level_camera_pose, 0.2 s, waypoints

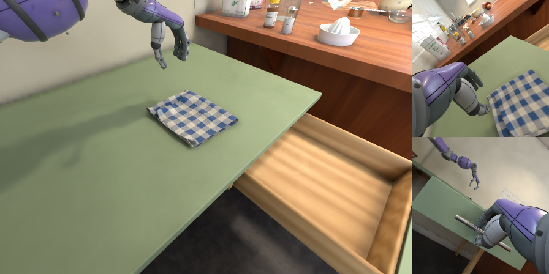R 451 427 108, -50 71 50, -50 -71 51, 21, tips 15 29 124, 21 64 125, 4 65 125, -13 65 121. L -84 201 473, 3 100 3, -69 4 -72, 45, tips 15 -17 124, 21 -77 125, 4 -77 125, -13 -78 122. Base. Head 6 46. Camera 1149, 0 72 70, 100 0 0
R613607277450571550450429551021t500500500i500500500m500500500r500500500 L479550368503600503431504428045t500500500i500500500m500500500r500500500 B500500500 E500500

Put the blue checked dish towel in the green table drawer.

R613606277450571550450429551025t500498500i500503500m500502500r500503500 L479550368503600503431504428046i500501500m500501500 E499500
